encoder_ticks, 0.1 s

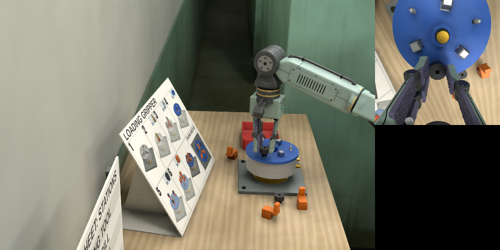R joints -89 108 72 91 -109 -107 87, 605 330 993, 0 0 -100, -100 7 0, 26. Torso joints 585. Base. Camera 289 1679 1656, 35 -85 -40, -93 -38 0
1031,3274,2869,3081,809,831,3038,26,585,0,0,2048

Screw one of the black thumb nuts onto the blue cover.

1032,3270,2869,3081,814,831,3374,16,586,0,0,2048
